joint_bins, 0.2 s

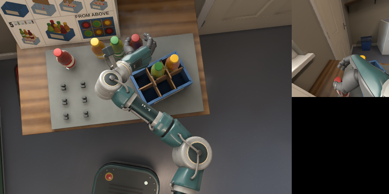R joints 77 10 -78 76 14 -93 149, 740 16 223, 75 23 -62, 30 -96 0, 43, tips 15 18 125, 24 75 125, 6 76 125, -10 40 66, -21 39 60. Torso joints 675. Base. Camera 451 -65 1155, 10 2 -99, 16 -99 0

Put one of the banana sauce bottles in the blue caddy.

126 121 127 119 125 129 131 113 128 128 128 128 128 128 128 128 128 128 128 128 128 128 128 128 128 128 128
